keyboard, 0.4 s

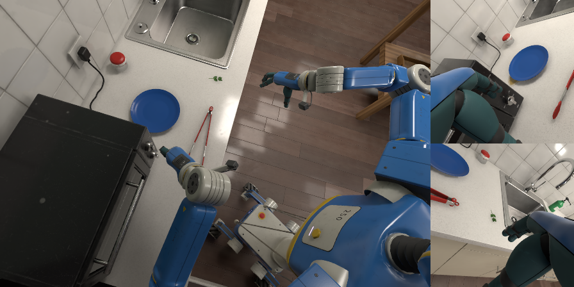R 299 708 441, 0 100 0, -70 0 71, 96, tips 15 -12 123, 21 106 124, 4 106 125. L -27 654 148, 0 100 0, 70 0 -71, 96, tips 15 12 123, 21 -106 124, 4 -106 125. Base. Camera 876, 10 94 32, 99 -11 0

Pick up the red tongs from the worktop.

L> s1 B 8 -43 6.8
